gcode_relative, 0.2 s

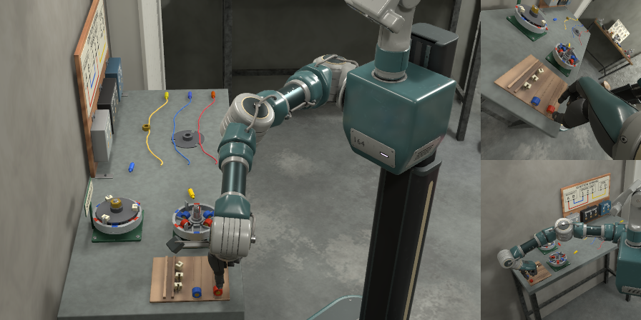R 580 15 57, 0 0 -100, -58 -82 0, 10, tips 15 29 125, 15 65 126, 6 43 74, -10 40 66, -21 39 59. Base. Camera 1256 846 1063, -55 -62 -55, -75 66 1

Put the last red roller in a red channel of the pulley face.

G91 G1 X-0.4 Y-0.1 Z-2.7
